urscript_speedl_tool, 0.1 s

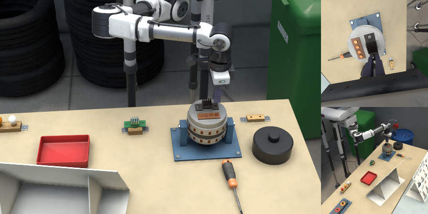R 172 1075 1234, 1 100 -1, -7 1 100, 8. Base. Camera 1261, 0 67 74, 100 0 0

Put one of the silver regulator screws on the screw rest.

speedl(in_tool([-0.070, 0.029, 0.013, 0.00, 0.00, 0.00]), a=5)
rq_move(254)
set_base([0.000, 0.000, 0.00])
